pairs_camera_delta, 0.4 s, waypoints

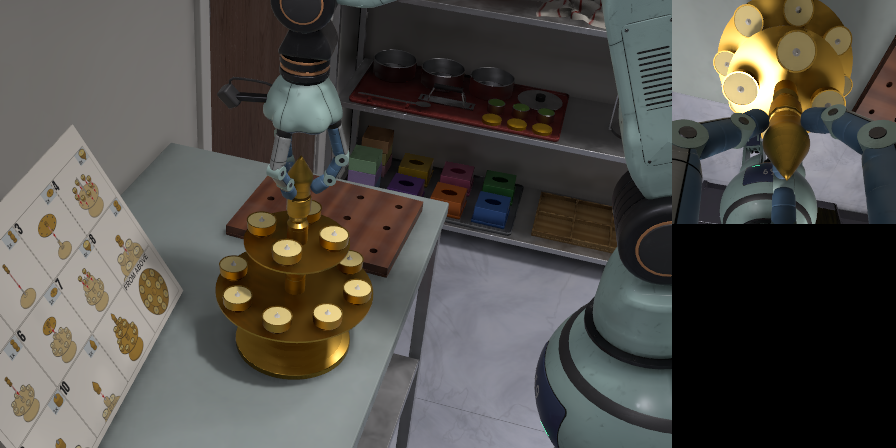R -46 -54 1183, -6 82 57, 53 -46 72, 28, tips 0 -21 146, 20 12 146, -18 10 145. Base. Camera 901, 6 -82 -57

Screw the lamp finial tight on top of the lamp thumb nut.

position x=+0 y=+0 z=+0 rotation rx=+3.3 ry=-44.1 rz=-30.6 grip=-1 thumb thumb_x=+0 thumb_y=+0 thumb_z=+0 index index_x=+0 index_y=-1 index_z=+0 middle middle_x=+1 middle_y=+1 middle_z=+0 | base forward=+0 left=+0 turn_left=+0.0
